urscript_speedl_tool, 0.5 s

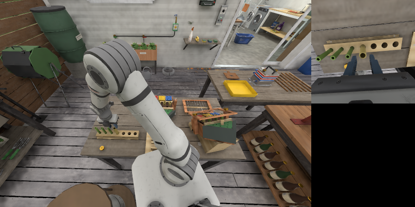R -290 644 340, 0 100 0, 100 0 -3, 33. Base. Head -17 50. Camera 789, 0 76 65, 100 0 0

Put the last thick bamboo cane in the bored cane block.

speedl(in_tool([-0.001, -0.001, 0.021, 0.00, 0.00, 0.00]), a=5)
rq_move(179)
set_base([0.000, 0.000, 0.000])
set_head([0.00, 0.00])
